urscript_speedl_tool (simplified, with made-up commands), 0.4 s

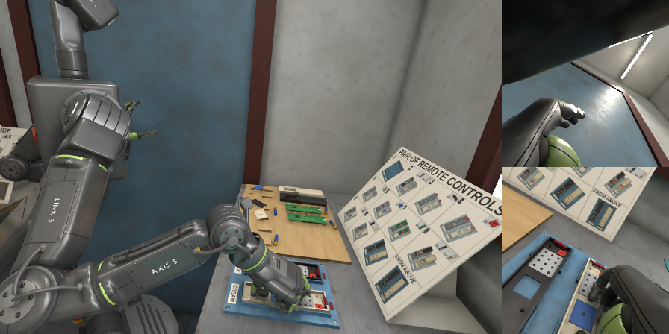R 89 426 408, 2 98 19, 100 0 -10, 24, tips 16 19 107, 17 72 108, 6 44 70, -10 41 62, -21 40 56. L -367 172 927, 82 -49 29, 50 86 6, 96, tips 15 12 123, 21 -106 124, 4 -106 125, -13 -107 122, -28 -104 102. Base. Camera 435, 3 33 94, 100 -8 0

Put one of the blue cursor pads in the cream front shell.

right: speedl(in_tool([0.001, 0.001, -0.012, 0.00, 0.00, 0.00]), a=5)
right: rq_move(190)
right: set_thumb([0.000, 0.006, 0.000])
right: set_index([0.001, 0.003, -0.001])
right: set_middle([0.000, 0.000, 0.004])
right: set_ring([0.000, 0.000, 0.004])
right: set_little([-0.001, -0.001, 0.004])
left: speedl(in_tool([0.000, 0.000, 0.000, 0.00, 0.00, 0.00]), a=5)
left: rq_move(0)
left: set_thumb([0.000, 0.000, 0.000])
left: set_index([0.000, 0.000, 0.000])
left: set_middle([0.000, 0.000, 0.000])
left: set_ring([0.000, 0.000, 0.000])
left: set_little([0.000, 0.000, 0.000])
set_base([0.000, 0.000, 0.000])
